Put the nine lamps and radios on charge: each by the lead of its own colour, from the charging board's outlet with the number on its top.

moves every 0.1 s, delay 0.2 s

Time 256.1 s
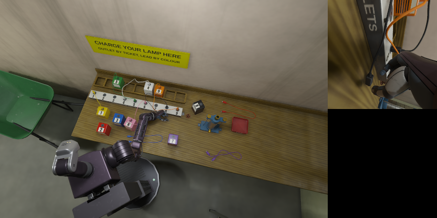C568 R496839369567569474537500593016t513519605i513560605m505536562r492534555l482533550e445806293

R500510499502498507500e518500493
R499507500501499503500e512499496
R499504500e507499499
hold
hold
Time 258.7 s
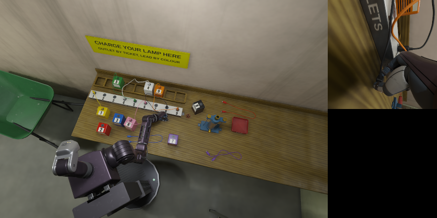C568 R497844368560577478535500594003t514527604i513549605m505537555r492534549l482533544e453806290

R500471498509500509500m500501499r500501499l500501499
R501472498512499513500
R501474498515498515500
R501477498515498515500
R500478498515497515500e518496483
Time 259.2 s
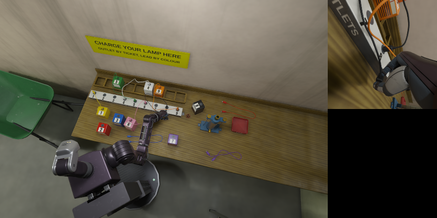C568 R497833368547587489535493594004t514527604i513549605m505538553r492535547l482535542e456806285

R498479498514496515500e530492479
R496479498513495515500i501491497r499501499e538488476
R492480498512493515500e541484476
R487479499511492516500t501511497i502489496e536484479
R483479499509490516500t500513496i502487495
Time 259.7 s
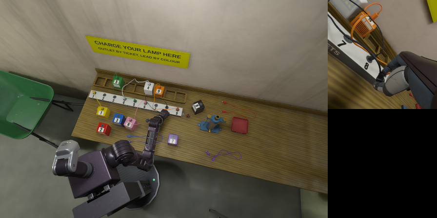C568 R495822368523596513532480592004t514527604i513549605m505538553r492536547l482535542e470801275

R479479500508488516500t501515495i503485494
R475478501506487516500t501517494i503483493
R472476503505486516500t502519493i504481492
R471473506505487515500
R473465511506488515500
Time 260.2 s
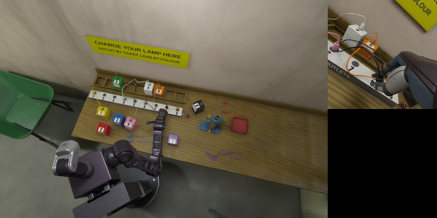C568 R485812368492596528521475594003t514528604i513549605m505538553r491536547l482535542e481795271

R476456516508491513500t501519493
R485450521510496510500t500513496i502488496
R493448524510501507500t500508497i502492497
R499447527511504504500t500508498
R504447527511506503500i502491497
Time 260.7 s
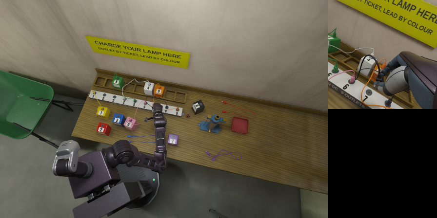C568 R474789377467587538514465593003t513528604i513550605m505538553r491536547l482535542e487793281

R513452526509510503500i501491497
R524461522506514504500
R536478516502517505500e511490517
R544494508498519505500t501509497e512490504
R548505502496520506500e508494499
